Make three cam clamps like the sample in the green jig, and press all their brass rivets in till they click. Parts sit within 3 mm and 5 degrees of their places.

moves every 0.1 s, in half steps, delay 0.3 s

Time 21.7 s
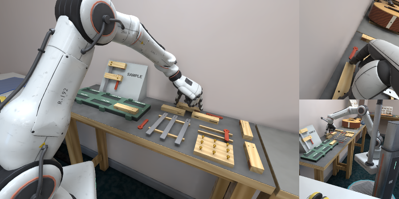C525 R559587429514595528591499458072t521500679i522625682m509562590r486560580l469559573e465495339

R378466500498502500500t499484496i499523495m500498517r500497514l501496512
R421484499t500483496i499524495
R471494499t499486496i499522495
Rt500498499i500511497
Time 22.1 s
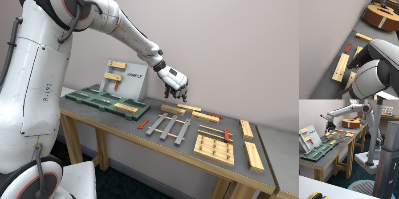C525 R538577429515595528590498457056t522511681i522614683m509564589r486561580l469559572e455489332

Rt500503499i500507497
R500498498500500500500i500506497
Rt500506501i500504499m500500498r500500499l501500499
Rt500514502i500492501m500499495r500500496l501501497
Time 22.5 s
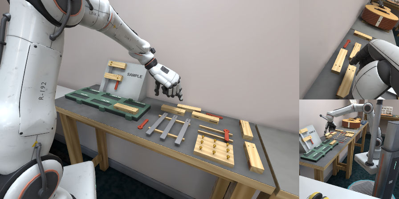C525 R531576429515595527590498457079t521496677i521632681m509562606r486558594l470555584e451487329

Rt500499500i500502499m499500500r500499500l500500501
R503498497t500488499i500507498m500500502
R514502499t500479498i500517496m500501503
R529506499499498502500t500485498i500512497
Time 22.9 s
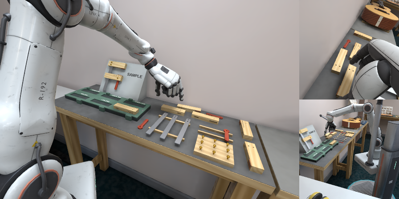C525 R531576429515595527590498457069t521506678i521631680m509561603r486558591l470556582e451487330

R549508498497496503500
R567510497497494503500l501500500
R581518496497494503500
R587520494497494503500
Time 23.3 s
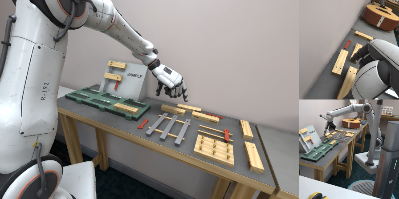C525 R535577429514595526591499458097t521486676i521647677m509562605r486557593l469555585e453488331

R579520494497494503500
R563514496497494503500
R540510496
R522506497
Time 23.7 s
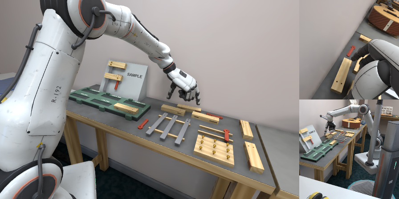C525 R553582429509597523593500462098t521485675i521648676m509562605r486557593l470555585e461492336

hold
hold
hold
R500498498
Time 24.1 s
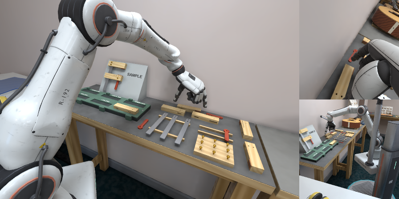C525 R561584429507597522593501464098t521485675i521648676m509562605r486557593l470555585e466496339

hold
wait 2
R499504496
R501514496
R501526496
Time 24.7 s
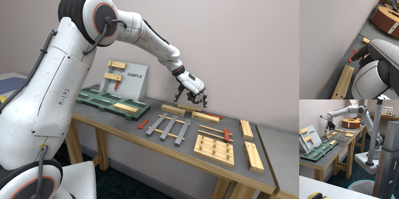C525 R561584429508597522593501464098t521485675i521648676m509562605r486557593l470555585e466496339

R501532496
R501526498
R500514498
R497506497
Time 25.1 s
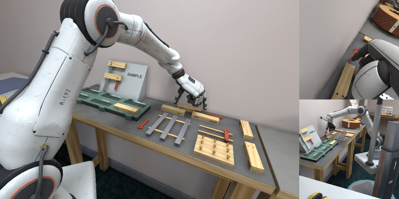C525 R561589428508597522593501464098t521485675i521648676m509562605r486557593l470555585e467496339

hold
R500498498
Rt500507501i500491502
Rt500510501i500488502
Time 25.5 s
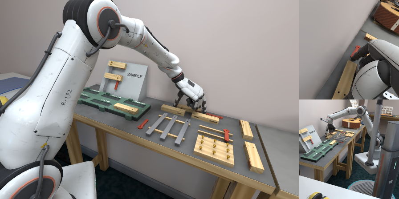C525 R562592428508597522593501464098t521485675i521648676m509562605r486557593l470555585e468497340

hold
Rt500502501i500498501
Rt500510502i500491502m500500498r500501499l500501498
Rt501518503i501483503m500499495r500500496l501500496
Rt501524503i501477503
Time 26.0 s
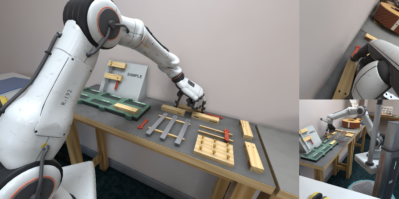C525 R562593428508597522593501464088t521491676i521639677m509562605r486557593l470555585e468497340

Rm500500495r500500496l501501496
Rm500500495r500500496l501501496
Rr500500496
Rm500500496r500501496l500501497
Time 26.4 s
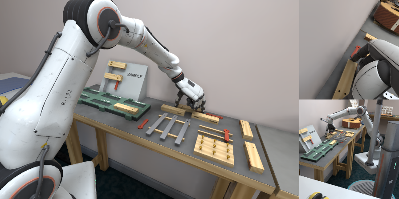C525 R562592428508597522593501464086t521493677i522639678m509561601r486557590l470555581e468497340

Rm500500496r500501496l500501497
hold
Rm500500496r499501496l500501497
R499496496
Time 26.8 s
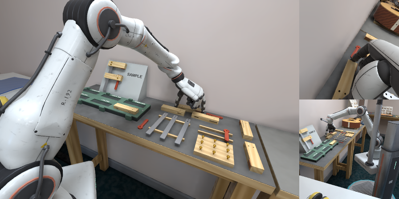C525 R562592428508597522593501464086t521493677i522639678m509562595r486557585l470557577e468497340

Rm500501497l500501498
Rm500502498r500502498l500501498
hold
hold
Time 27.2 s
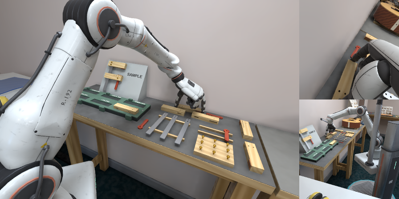C525 R562592428508597522593501464086t521493677i522639678m509562590r486558581l469559573e468497340

R495490497r499502499
R491482498
R479470497
R462460497500502500500
R442450500
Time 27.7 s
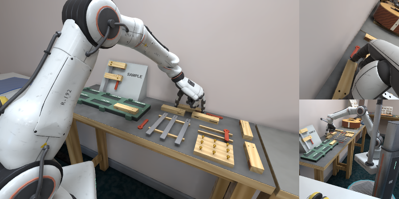C525 R561591428508597522593501464087t521493677i522639678m509563589r486560579l469559572e467497340

R424448501498502499500
R405452499498504499500
R389462501498504500500
R377474502496504501500
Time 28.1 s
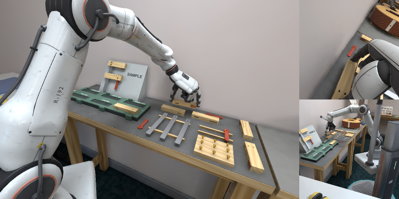C525 R549581428509597522593500463087t521493677i522639678m509564589r485561579l469559572e460492335

R374488501496504501500
R372496501496504501500
R374502501497504503500
R375506503497504503500
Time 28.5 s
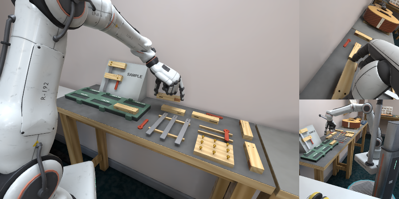C525 R527575428511597521592498460087t521493677i522639678m509564589r485561579l469559572e452488331

R385510500
R401520500497502503500
R421528499497502503500
R447530501499502502500
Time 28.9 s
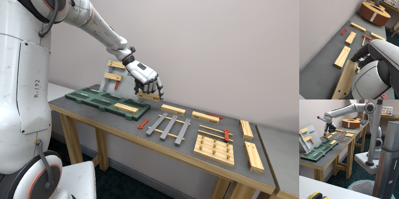C525 R500576429513597519590497457087t521493677i522639678m509564589r485561579l469559572e444486328

R469526500
R485520498
R495514497
R500506498
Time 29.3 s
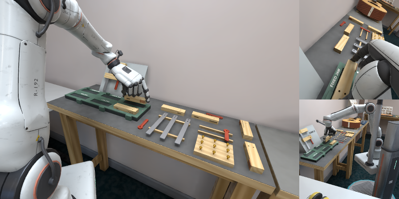C525 R485582429513598518589496455087t521493677i522639678m509564589r485561579l469559572e440486330

hold
hold
R500500498
R500502500
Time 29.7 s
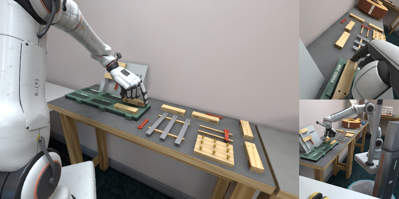C525 R483585429512598518589497455087t521493677i522639678m509564589r485561579l469559572e439487331

R500506502
R502506501
R500504502
R499502504
R499500504
